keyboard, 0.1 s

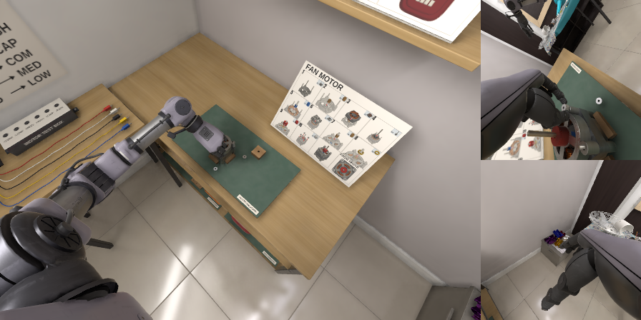R 430 587 -134, 12 94 32, 94 0 -35, 96, tips 15 -12 123, 26 105 124, 5 106 125, -16 106 122, -40 102 103. L -76 728 406, 35 92 15, -65 13 75, 4, tips 15 -33 124, 22 -61 126, 5 -45 63, -12 -43 56, -28 -39 52. Base. Head 43 63. Camera 833, 0 89 45, 100 0 0

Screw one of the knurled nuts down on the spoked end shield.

L> a1 f1 s1 q4
